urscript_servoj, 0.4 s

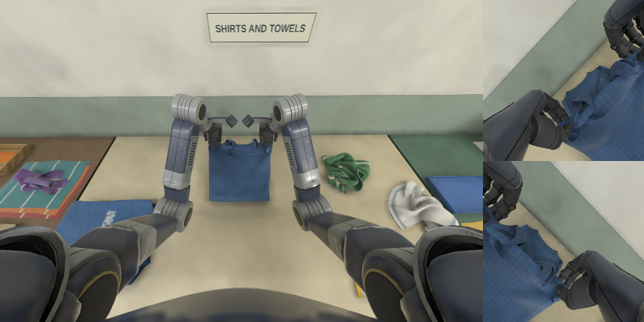R joints -3 40 -15 96 6 -105 11, 523 -92 1008, -14 -2 -99, 98 16 -14, 2, tips 17 41 123, 21 58 126, 4 57 125, -13 52 122, -28 54 109. L joints -5 39 -11 96 5 -106 7, 523 98 1008, -14 2 -99, -97 18 14, 1, tips 16 -41 123, 21 -58 125, 5 -57 125, -13 -53 122, -27 -55 109. Torso joints 631. Base. Head 0 54. Camera 105 0 1482, 58 0 -81, 0 -100 0
servoj([-0.0443, 0.6939, -0.2677, 1.6710, 0.1131, -1.8398, 0.1891]) # right
rq_move(250) # right
set_thumb([0.017, 0.041, 0.123]) # right
set_index([0.021, 0.058, 0.126]) # right
set_middle([0.004, 0.057, 0.125]) # right
set_ring([-0.013, 0.052, 0.122]) # right
set_little([-0.028, 0.054, 0.109]) # right
servoj([-0.0822, 0.6831, -0.1840, 1.6763, 0.0879, -1.8428, 0.1210]) # left
rq_move(251) # left
set_thumb([0.016, -0.041, 0.123]) # left
set_index([0.021, -0.058, 0.125]) # left
set_middle([0.005, -0.057, 0.125]) # left
set_ring([-0.013, -0.053, 0.122]) # left
set_little([-0.027, -0.055, 0.109]) # left
set_torso([0.631])
set_base([0.000, 0.000, 0.0000])
set_head([-0.0002, 0.9501])

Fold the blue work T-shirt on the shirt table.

rq_move(255) # right
set_thumb([0.017, 0.054, 0.118]) # right
set_index([0.020, 0.048, 0.122]) # right
set_middle([0.004, 0.053, 0.123]) # right
set_ring([-0.013, 0.053, 0.122]) # right
rq_move(255) # left
set_thumb([0.016, -0.052, 0.118]) # left
set_index([0.020, -0.050, 0.122]) # left
set_middle([0.005, -0.053, 0.123]) # left
set_little([-0.027, -0.056, 0.109]) # left
set_head([0.0017, 0.9501])
